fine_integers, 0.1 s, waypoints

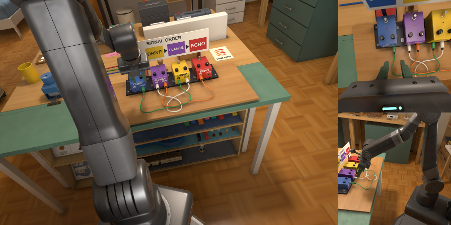R 526 155 147, 31 14 -94, 40 -92 0, 32. Camera -105 -208 631, 66 27 -70, 26 -96 -13
52564,15531,14716,-29635,-6105,-5235,3214

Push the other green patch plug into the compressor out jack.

51578,15112,16023,-29566,-6328,-5210,3214
